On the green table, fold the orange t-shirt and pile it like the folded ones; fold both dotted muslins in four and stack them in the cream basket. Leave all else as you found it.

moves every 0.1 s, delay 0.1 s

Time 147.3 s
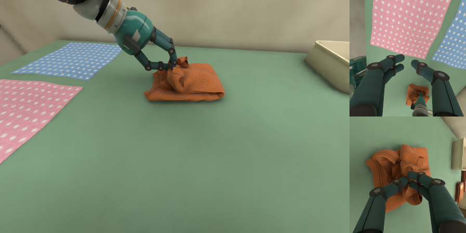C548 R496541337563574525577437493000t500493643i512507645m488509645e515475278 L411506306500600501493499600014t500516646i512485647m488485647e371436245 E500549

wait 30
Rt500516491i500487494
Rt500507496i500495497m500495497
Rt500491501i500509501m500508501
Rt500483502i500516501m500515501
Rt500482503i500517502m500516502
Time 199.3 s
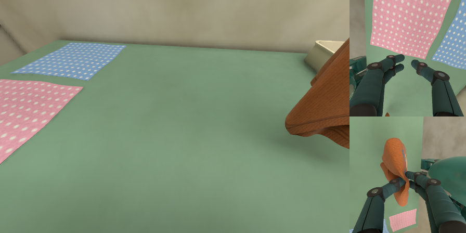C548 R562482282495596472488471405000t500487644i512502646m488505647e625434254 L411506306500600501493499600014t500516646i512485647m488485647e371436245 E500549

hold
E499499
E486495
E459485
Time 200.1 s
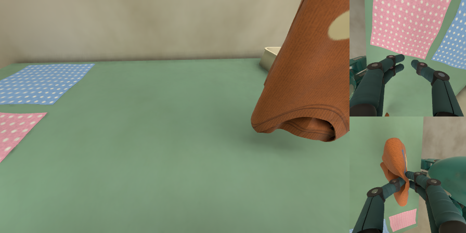C542 R547484295503596472513471405000t500487644i512502646m488505647e615435284 L395508280500600501467499594014t500516646i512485647m488485647e372437210 E485543

E393460
E425471
hold
hold
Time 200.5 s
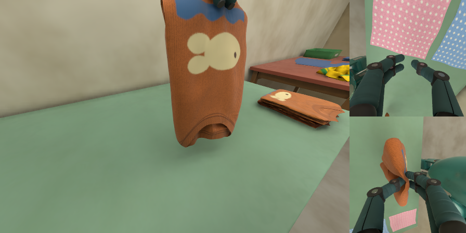C531 R511487307516596476557471423000t500487644i512502646m488505647e575439330 L385512221500600500426499567014t500516646i512485647m488485647e398441148 E456532

hold
hold
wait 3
B500499500
B499497500
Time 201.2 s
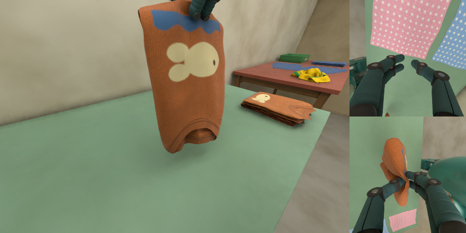C530 R508488307517596477560471425000t500487644i512502646m488505647e572439333 L385512216500600500423499564014t500516646i512485647m488485647e401441145 E454531

B498493500
B498490501
B497486501
B496483501
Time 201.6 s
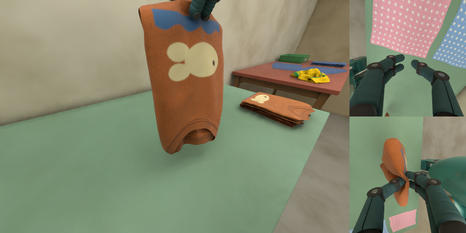C530 R508488307517596477560472425000t500487644i512502646m488505647e573439334 L385512216500600500423499564014t500516646i512485647m488485647e402441145 E454531

B496480501
B495477501
B495474501
B494471502
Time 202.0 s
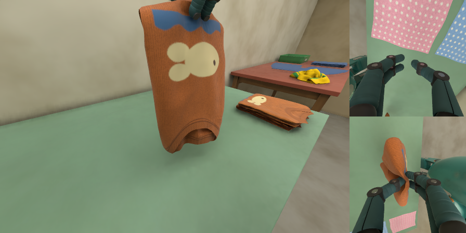C530 R508488307517596477560471425000t500487644i512502646m488505647e573439334 L385512216500600500423500564014t500516646i512485647m488485647e403441146 E454531

B493469502
B493467502
B493465502
B492464502
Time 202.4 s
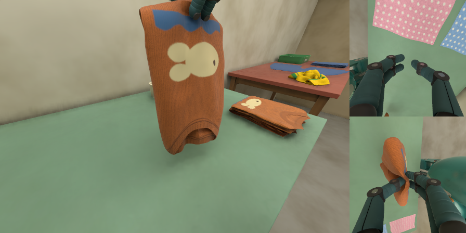C530 R508488307517596477560472425000t500487644i512502646m488505647e573439334 L385512216500600500423499564014t500516646i512485647m488485647e403441146 E454531

B492463502
B492462502
B492461502
B491461502
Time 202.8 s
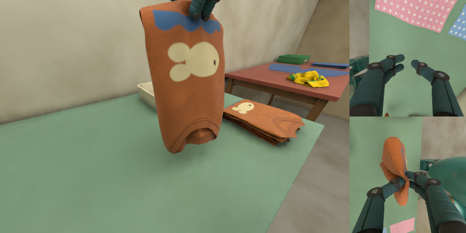C530 R508488307517596477560472425000t500487644i512502646m488505647e572439333 L385512216500600500423499564014t500516646i512485647m488485647e401441145 E454531

B491461502
B492462502
B492463502
B492464502
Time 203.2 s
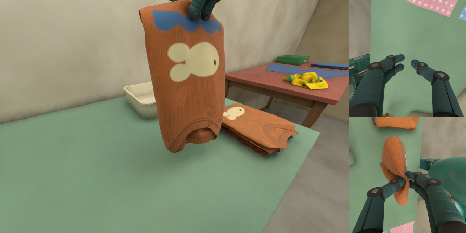C530 R508488307517596477560472425000t500487644i512502646m488505647e573439334 L385512216499600500423499564014t500516646i512485647m488485647e403441146 E454531

B493465502
B493467502
B493469501
B494471501
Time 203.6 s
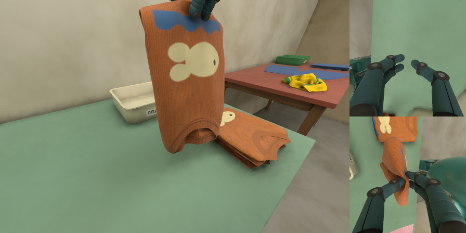C530 R508488307517596477560472425000t500487644i512502646m488505647e572439333 L385512216500600500423499564014t500516646i512485647m488485647e401441144 E454531

B495474501
B495476502
B495479501
B496482501
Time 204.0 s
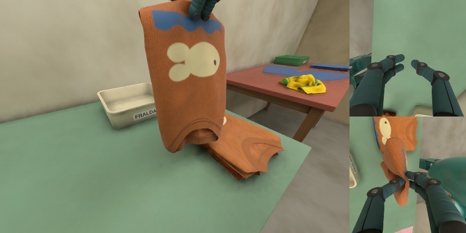C530 R508488307517596477560471425000t500487644i512502646m488505647e572439333 L385512216500600500423499564014t500516646i512485647m488485647e401441144 E454531

B497486501
B498489501
B499493500
B499496500
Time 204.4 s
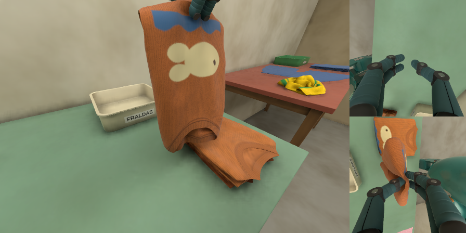C530 R508488307517596477560472425000t500487644i512502646m488505647e572439333 L385512216500600500423499564014t500516646i512485647m488485647e401441145 E454531

hold
hold
hold
hold
